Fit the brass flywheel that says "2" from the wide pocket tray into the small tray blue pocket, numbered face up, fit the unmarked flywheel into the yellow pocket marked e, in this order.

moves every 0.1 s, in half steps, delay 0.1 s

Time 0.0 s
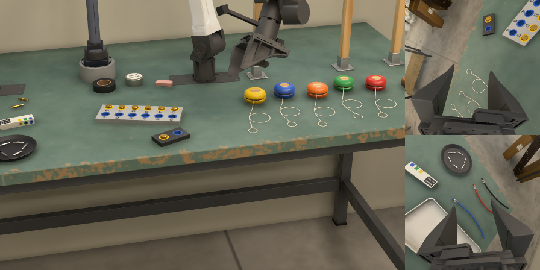C528 R348661609540571442469450419075 L518661627470574440460547578075

hold
L496502502501504497500
L490504507505510496500
L481506511508522488500
L470508517510534483500
L458510523512552473500
L446510526514566466500
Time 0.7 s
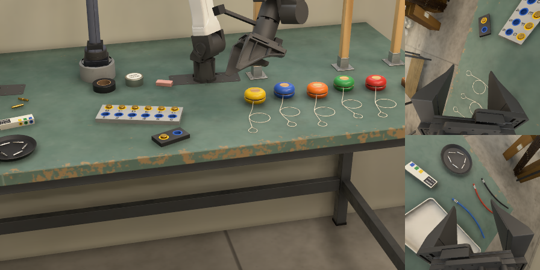C528 R348661609540571442469450419075 L515661627467576444469548582075

L436510528513582460500
L430510530512596453490
L428512529510606448500
L430516530507612445481
L433522527502614445500
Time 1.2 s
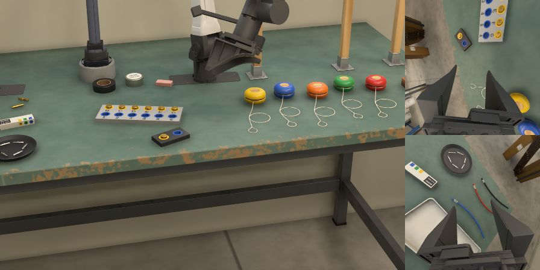C528 R348661609540571442469450419075 L501661628463586466526545585056

L439530524499614446490
L441538519494616446500
L442544512490616448491
L443548509486618447500
L441554506485620450490
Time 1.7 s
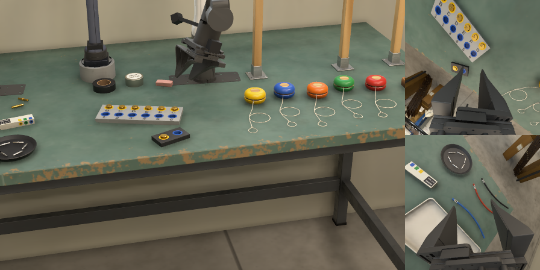C528 R348661609540571442469450419075 L487665631471595486581532549037

L442556503484618453500
L445556500483614455500
L447554499483604461500
L454552498484592468500
L460548498487574475500
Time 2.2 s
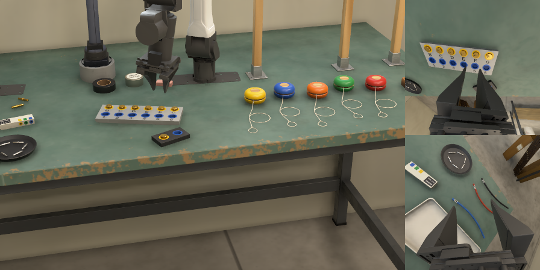C528 R348661609540571442469450419075 L472675635491599494596507474027

L468544501489558481500
L478536501492540486500
L487526501496524491500
L495518498
hold
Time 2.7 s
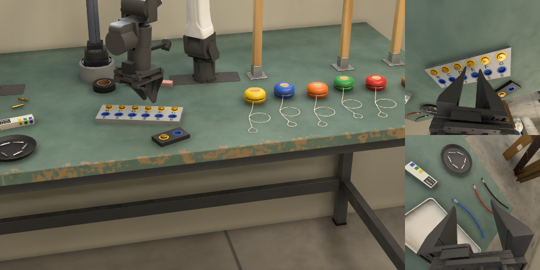C528 R348661609540571442469450419075 L466682637498600493585498447027

hold
hold
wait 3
L498506501500504500500
L494510502503504503500
L493514503505502502500
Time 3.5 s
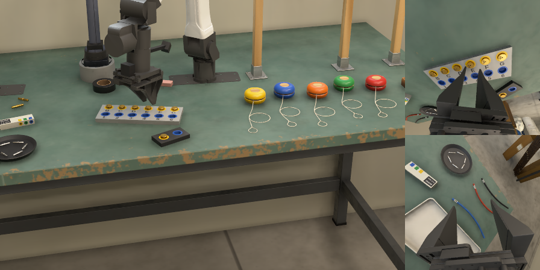C528 R348661609540571442469450419075 L466683637499600493584497445027

L491514504506502504500
L487506501501502506500
L487496499498502510500
L488492497
L490494498
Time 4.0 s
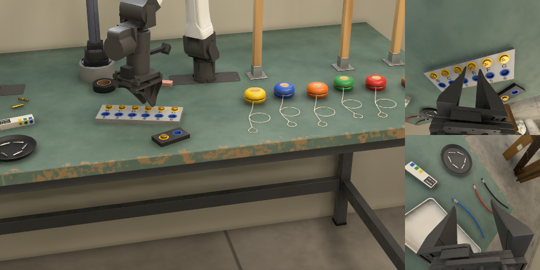C528 R348661609540571442469450419075 L465684638498600495583499445027

L494512502504502500500
L499526507509502496500
L499528507511502495500
hold
hold
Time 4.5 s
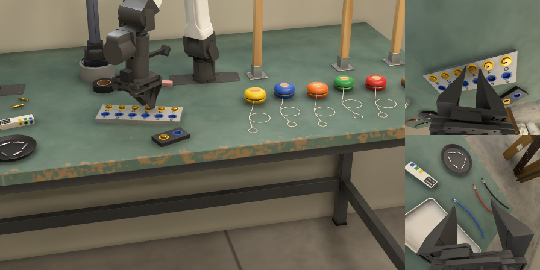C528 R349661609540571442469450419075 L465687638499600498583500445027

hold
L496502500501502502473
hold
hold
hold
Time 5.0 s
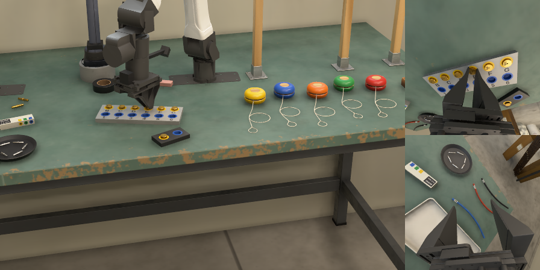C528 R348661609540571442469450419075 L465687639499600499583500444015

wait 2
L500492504503502501500
L503480512504502498500
L506466513506502498500
L507454512506500498500
L510450498506492499500
L515452480506484499500
L524458448506474499500
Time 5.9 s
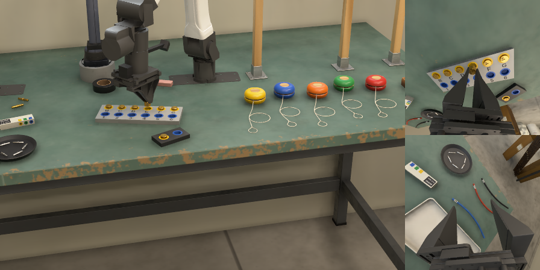C528 R348661609540571442469450419075 L465683638499600499583500444015

L534470422504464498500
L547486401501458497500
L560500391499454498500
L573514386497454497500
L580526387494458496500
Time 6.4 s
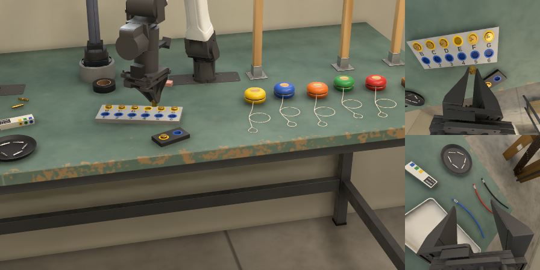C528 R348661609540571442469450419075 L471677623499600498593500463015

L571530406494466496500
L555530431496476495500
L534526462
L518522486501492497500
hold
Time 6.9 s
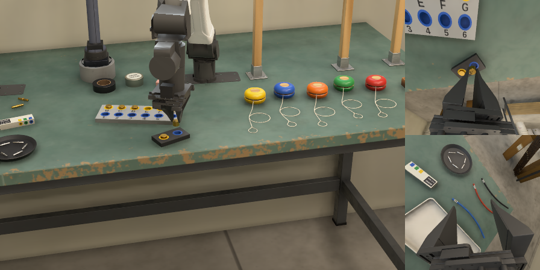C528 R349661609540571442469450419075 L484681607501600496599498483015

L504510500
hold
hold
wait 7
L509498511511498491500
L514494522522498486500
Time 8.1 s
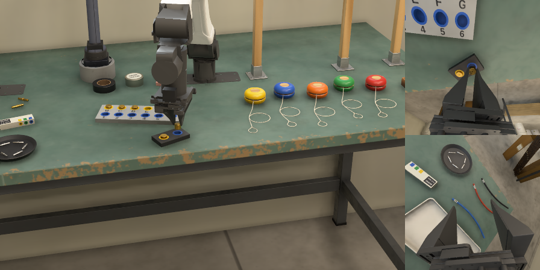C528 R348661609540571442469450419075 L485683607502600497599498484015

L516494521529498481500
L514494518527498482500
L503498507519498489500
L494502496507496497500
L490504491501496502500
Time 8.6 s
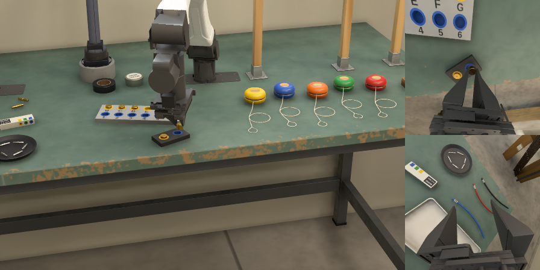C528 R349661609540571442469450419075 L485683607508599508598493484015

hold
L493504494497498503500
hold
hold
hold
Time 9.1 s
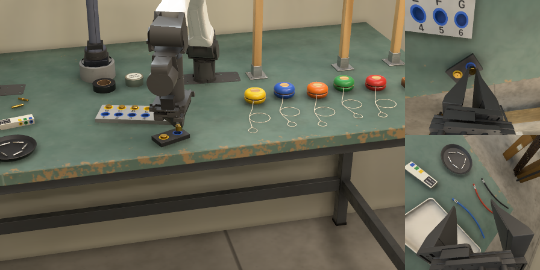C528 R348661609540571442469450419075 L485683606508599508599494485015

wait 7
L493500499
L493502499500498504500
L490500498
L489500496501498506500
hold
L492502497
L494508502
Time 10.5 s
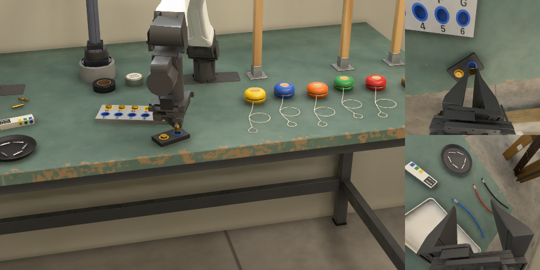C528 R348661609540571442469450419075 L484683605506600507599495485015

L495514504505498502500
L497520503
L497522503506498499500
hold
hold
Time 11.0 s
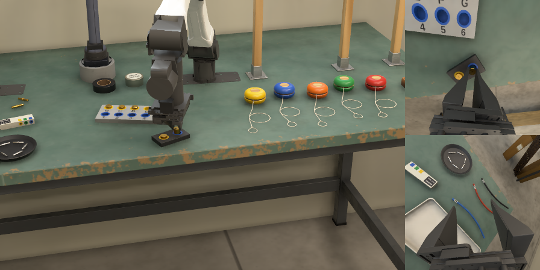C528 R348661609540571442469450419075 L484685606506599510599496485015

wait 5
L503502501
L506496504501500497500
L506494504
L503492503499500498500
L503490503
hold
L503496503
L504502505504500498500
L504506505
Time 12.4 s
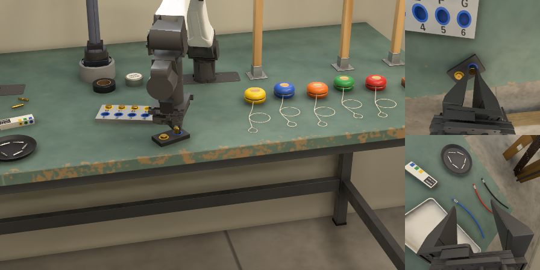C528 R349661609540571442469450419075 L484684606506599510599496485015

L503510507506500498500
L502510506
L502508506
hold
hold
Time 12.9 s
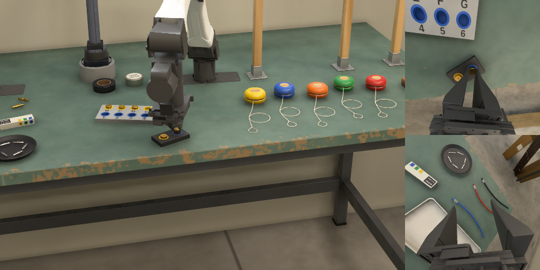C528 R349661609540571442469450419075 L484685606506599511599495485015

hold
L503504503
L503506503504500498500
L503508503
hold
L503504501
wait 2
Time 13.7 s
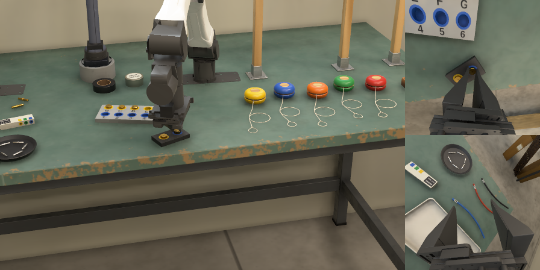C528 R348661609540571442469450419075 L484686607506599512599495485015

L501504502
L501506502
L501508502
L501508502
L500502500
L499498498499500498512
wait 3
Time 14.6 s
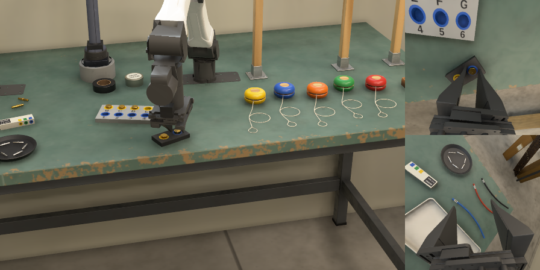C528 R349661609540571442469450419075 L484686607507599512599495484027

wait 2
L503492503501500497500
L504484505
L504476500500500496500
L503472492494502496500
L493476475483504496500
L483482460471508499500
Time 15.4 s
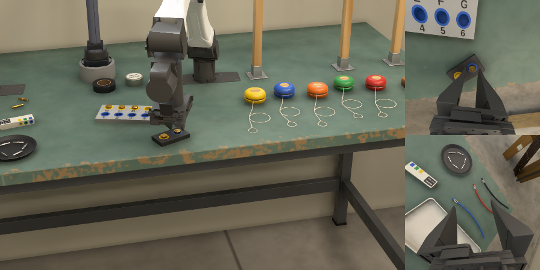C528 R348661609540571442469450419075 L484684606507599511599495484027

L467492453463512505500
L457500451459512511500
L459508461464512513500
L465512469
L474514481484508509500
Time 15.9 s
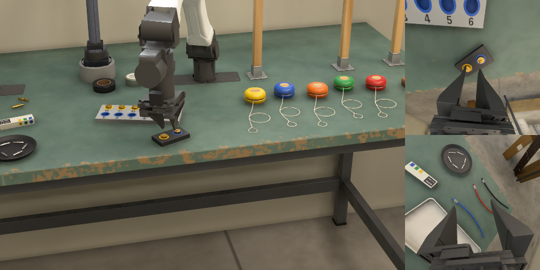C528 R349661609540571442469450419075 L479683602505600494598494479027

L484512489492504506500
L491508495
L495504498
L495500498499502503500
hold
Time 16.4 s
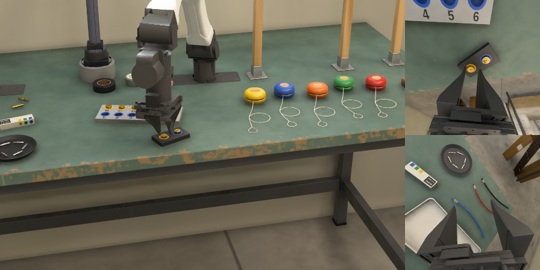C528 R348661609540571442469450419075 L477685601503600491597495478027

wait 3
L495502498
L492506497500502504500
L491506493498502505500
L490504491
L491510493
L492516497502502504500
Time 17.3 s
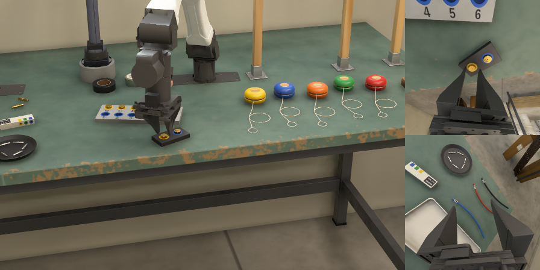C528 R349661609540571442469450419075 L476685600501599490597497478027

hold
hold
L496508500501502502500
hold
L497504499501502502473
L497504497
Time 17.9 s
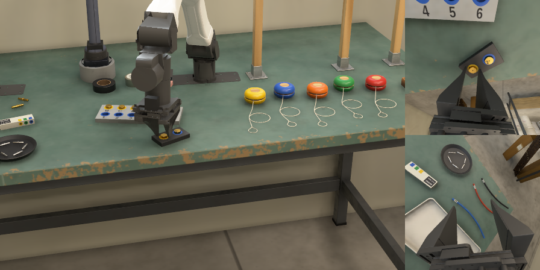C528 R349661609540571442469450419075 L476687600501600491597497478027

hold
hold
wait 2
L497492503503502501500
L499480509
L502466510504502498500
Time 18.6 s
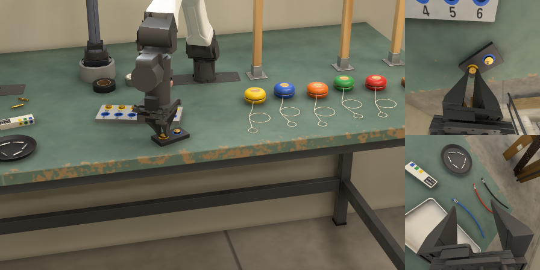C528 R349661609540571442469450419075 L476687600501600491597497478015

L506456515503504497500
L498450527502508495500
L489450544499512494500
L474454570495520493500
L463464592493526494500
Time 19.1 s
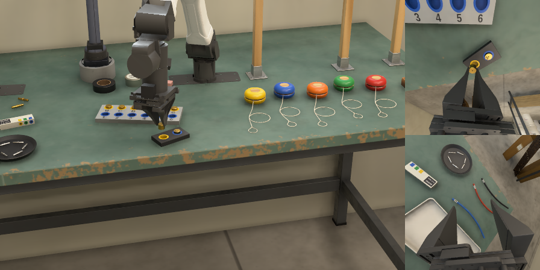C528 R349661609540571442469450419075 L474679603501599490597496474015

L462478608491532495500
L463496616490534498500
L466514619491534499500
L472526617494532502500
L479532594495526504500
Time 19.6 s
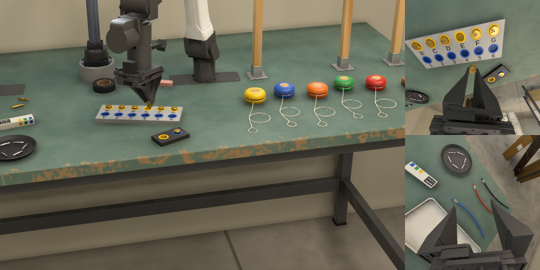C528 R348661609540571442469450419075 L467677626501599488589494455015

L487532566498518505500
L491530539500510504500
L492526517
L491518504500502504500
hold
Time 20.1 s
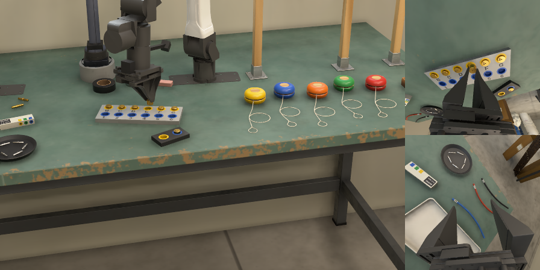C528 R349661609540571442469450419075 L466683639500599489584494446015

L492504497
hold
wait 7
L494502496
L491504495499500503500
L490502491498500505500
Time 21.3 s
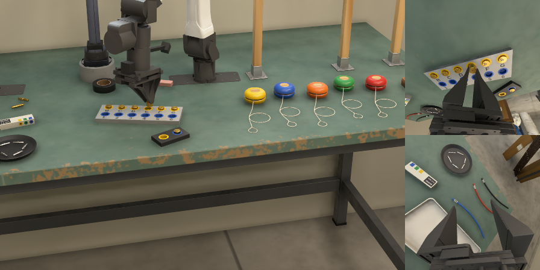C528 R349661609540571442469450419075 L466683638499599489584495446015

L486500488496500506500
hold
hold
L494504496502500504500
L496510500504500500500
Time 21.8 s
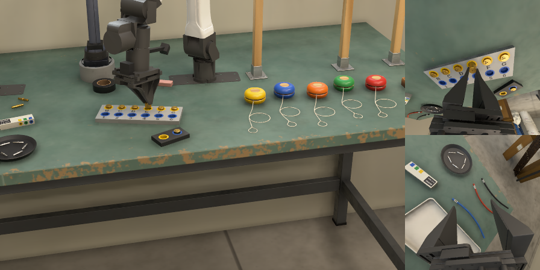C528 R349661609540571442469450419075 L465684637498599488584495446015

L496514502
L496516500504502500500
hold
hold
hold
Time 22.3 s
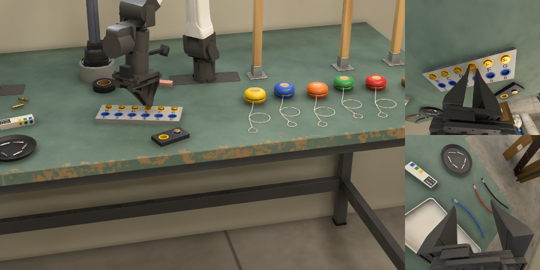C528 R349661609540571442469450419075 L465685638499599490584496446015

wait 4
L496502500
L497500503
L495496504
L494496502
L494494502500500504500
hold
L497498503502500504500
L498504505503500501500
L501510506504502500500
L503512507506502498500
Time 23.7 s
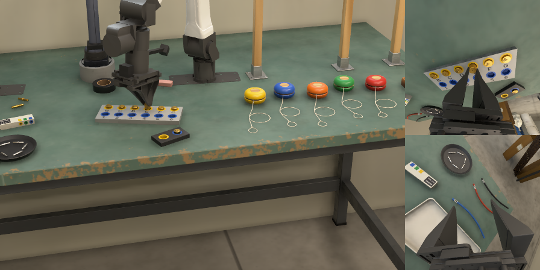C528 R349661609540571442469450419075 L464685638498599490584496446015

hold
hold
hold
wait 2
L500506504
L500510504504500498500
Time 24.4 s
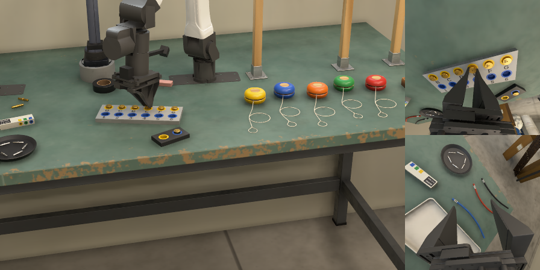C528 R349661609540571442469450419075 L465686638499600491584496446015

L500512504
hold
L499506503503500501500
L499502503501500502512
L498500501
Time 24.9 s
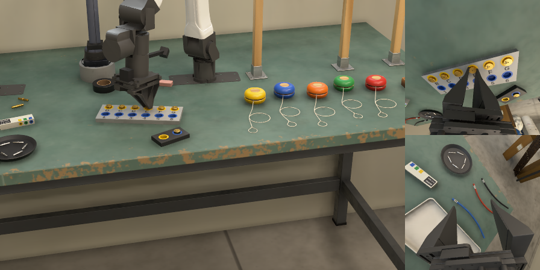C528 R349661609540571442469450419075 L465687638499600492584496446015

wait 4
L502492506502502499500
L505480511504502498500
L506466513506502498500
L509452516507502497519
L512442519
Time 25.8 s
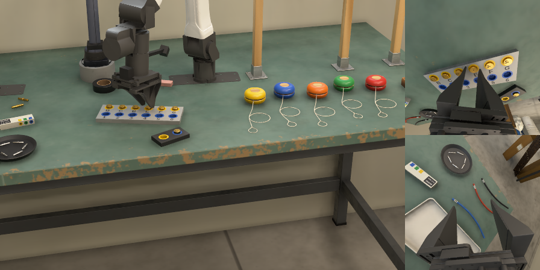C528 R349661609540571442469450419075 L465685638499600492584497446027

L516436521507502497529
L516434521
L515434520506504498509
L512436517
L508442514504504498500
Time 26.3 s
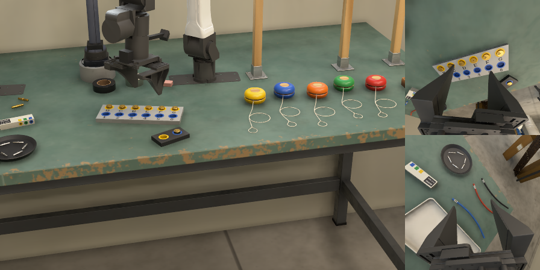C528 R349661609540571442469450419075 L465674639499600492584497446075

L504452509502502499500
L501464506
L502478506502502499500
hold
L502494506
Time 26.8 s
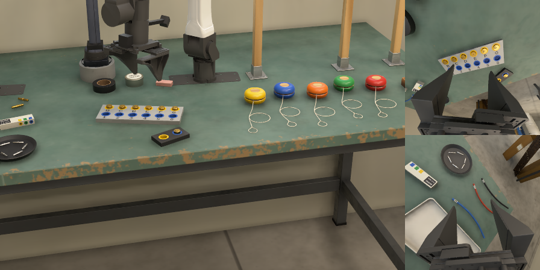C528 R349661609540571442469450419075 L465666639498600491583497445075

hold
hold
hold
hold
hold
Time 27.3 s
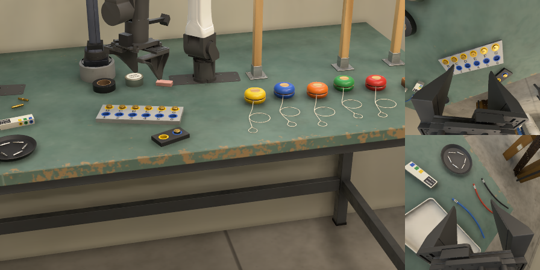C528 R348661609540571442469450419075 L466665640499600492583497445075

hold
hold
hold
hold
hold
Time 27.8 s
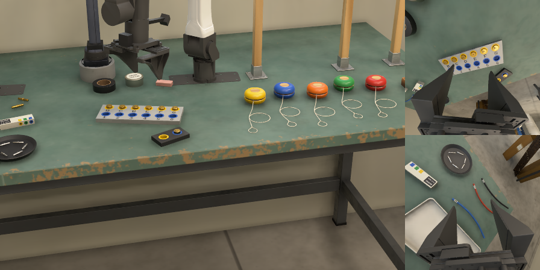C528 R348661609540571442469450419075 L466665640499600492583497445075

done
